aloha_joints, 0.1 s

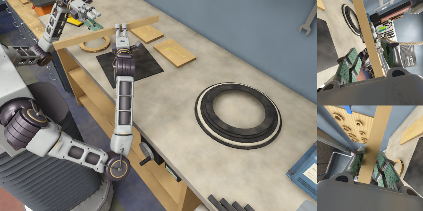R joints 34 34 -20 123 -102 38 78, 575 -35 273, 50 86 12, 3 12 -99, 35. L joints 41 31 -9 119 -79 73 62, 511 80 289, 18 -97 -16, -6 -17 98, 65. Torso joints 342. Camera 109 -891 861, 41 51 -76, 78 -63 0
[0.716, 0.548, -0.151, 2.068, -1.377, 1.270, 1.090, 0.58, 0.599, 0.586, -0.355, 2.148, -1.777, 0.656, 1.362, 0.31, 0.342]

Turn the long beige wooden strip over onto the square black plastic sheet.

[0.722, 0.547, -0.158, 2.065, -1.376, 1.269, 1.109, 0.57, 0.599, 0.551, -0.375, 2.125, -1.749, 0.633, 1.325, 0.22, 0.342]
